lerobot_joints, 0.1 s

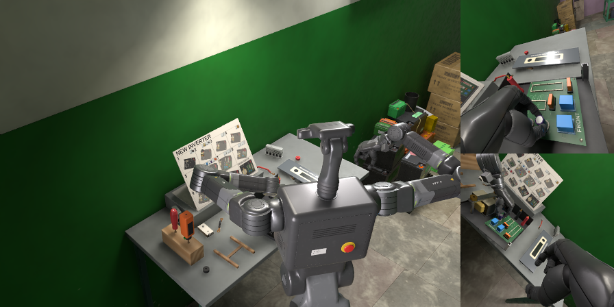R joints 66 89 -54 116 107 -65 -20, 372 -352 270, 0 0 -100, 71 71 0, 23, tips 15 21 124, 15 73 126, 7 43 74, -10 40 66, -21 40 59. L joints 82 27 -111 110 33 -48 93, 420 -26 63, -6 -23 -97, -93 37 -3, 4, tips 16 -33 124, 15 -59 126, 6 -45 63, -10 -43 56, -22 -41 51. Torso joints 364. Base. Camera -972 499 1375, 80 -16 -57, -20 -98 -1
{"right_j1.pos": 66.4, "right_j2.pos": 89.4, "right_j3.pos": -54.3, "right_j4.pos": 115.9, "right_j5.pos": 106.6, "right_j6.pos": -65.5, "right_j7.pos": -19.7, "right_grip.pos": 23, "right_thumb_x.pos": 14.9, "right_thumb_y.pos": 20.8, "right_thumb_z.pos": 124.3, "right_index_x.pos": 15.3, "right_index_y.pos": 73.1, "right_index_z.pos": 125.5, "right_middle_x.pos": 6.5, "right_middle_y.pos": 43.5, "right_middle_z.pos": 74.1, "right_ring_x.pos": -9.6, "right_ring_y.pos": 40.3, "right_ring_z.pos": 66.3, "right_little_x.pos": -21.3, "right_little_y.pos": 39.5, "right_little_z.pos": 59.1, "left_j1.pos": 81.9, "left_j2.pos": 26.9, "left_j3.pos": -110.8, "left_j4.pos": 110.0, "left_j5.pos": 32.6, "left_j6.pos": -48.3, "left_j7.pos": 92.6, "left_grip.pos": 5, "left_thumb_x.pos": 15.9, "left_thumb_y.pos": -32.6, "left_thumb_z.pos": 124.1, "left_index_x.pos": 15.5, "left_index_y.pos": -59.5, "left_index_z.pos": 125.7, "left_middle_x.pos": 6.4, "left_middle_y.pos": -44.7, "left_middle_z.pos": 62.9, "left_ring_x.pos": -10.1, "left_ring_y.pos": -43.4, "left_ring_z.pos": 55.9, "left_little_x.pos": -21.8, "left_little_y.pos": -41.4, "left_little_z.pos": 51.0, "t1.pos": 364.4, "forward.pos": 0.0, "left.pos": 0.0, "turn_left.pos": 0.0}

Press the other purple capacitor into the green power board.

{"right_j1.pos": 66.4, "right_j2.pos": 89.4, "right_j3.pos": -54.3, "right_j4.pos": 116.0, "right_j5.pos": 106.5, "right_j6.pos": -65.5, "right_j7.pos": -19.7, "right_grip.pos": 23, "right_thumb_x.pos": 14.7, "right_thumb_y.pos": 21.2, "right_thumb_z.pos": 124.0, "right_index_x.pos": 14.8, "right_index_y.pos": 72.7, "right_index_z.pos": 125.5, "right_middle_x.pos": 6.5, "right_middle_y.pos": 43.5, "right_middle_z.pos": 74.2, "right_ring_x.pos": -9.6, "right_ring_y.pos": 40.3, "right_ring_z.pos": 65.9, "right_little_x.pos": -20.7, "right_little_y.pos": 39.3, "right_little_z.pos": 58.5, "left_j1.pos": 81.2, "left_j2.pos": 27.2, "left_j3.pos": -110.7, "left_j4.pos": 110.2, "left_j5.pos": 31.2, "left_j6.pos": -48.4, "left_j7.pos": 93.2, "left_grip.pos": 0, "left_thumb_x.pos": 18.5, "left_thumb_y.pos": -58.0, "left_thumb_z.pos": 114.1, "left_index_x.pos": 20.0, "left_index_y.pos": -34.8, "left_index_z.pos": 114.5, "left_middle_x.pos": 6.3, "left_middle_y.pos": -44.8, "left_middle_z.pos": 62.8, "left_ring_x.pos": -10.4, "left_ring_y.pos": -42.8, "left_ring_z.pos": 56.0, "left_little_x.pos": -21.2, "left_little_y.pos": -40.8, "left_little_z.pos": 51.2, "t1.pos": 364.5, "forward.pos": -0.1, "left.pos": 0.0, "turn_left.pos": 0.0}
